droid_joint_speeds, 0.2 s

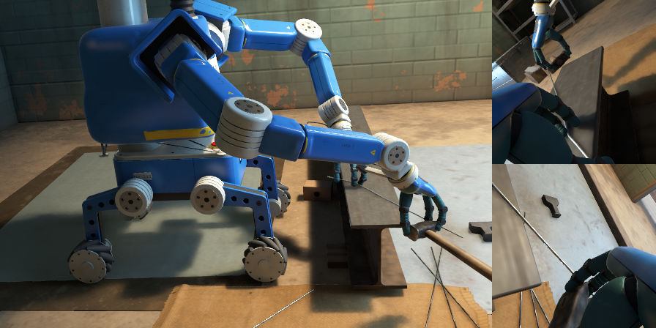R joints 41 64 -55 83 73 -40 -8, 620 -331 211, 0 -12 -99, 84 53 -6, 58, tips 15 11 125, 25 79 125, 0 89 126. L joints 74 46 -105 104 32 -11 59, 483 -16 209, -3 -21 -98, -49 86 -16, 54, tips 32 -15 124, 21 -84 126, -1 -85 124. Torso joints 22. Base. Camera 379 -1467 784, -12 94 -33, 99 10 -8

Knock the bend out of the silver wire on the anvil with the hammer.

[0.02, -0.01, -0.01, -0.01, 0.01, -0.02, -0.04, 0.55, 0.000, 0.000, 0.000, 0.000, 0.000, 0.000, 0.000, 0.000, 0.000, 0.00, 0.00, 0.00, 0.00, 0.01, 0.00, -0.01, 0.24, -0.026, 0.010, -0.006, 0.000, 0.000, 0.000, 0.005, 0.002, -0.002, 0.000, 0.000, 0.000, 0.00]
